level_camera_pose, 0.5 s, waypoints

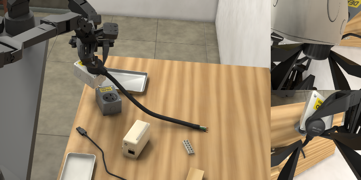R -102 816 1289, 28 88 37, -6 -37 93, 66. L -107 856 1314, 14 43 -89, 98 5 18, 54. Camera 1035, 2 59 81, 100 -4 0
R475704572528588537494463593066 L473714578514543411598505518054

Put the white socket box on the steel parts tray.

R468701562529588538494462592066 L484715591530535411595499532044
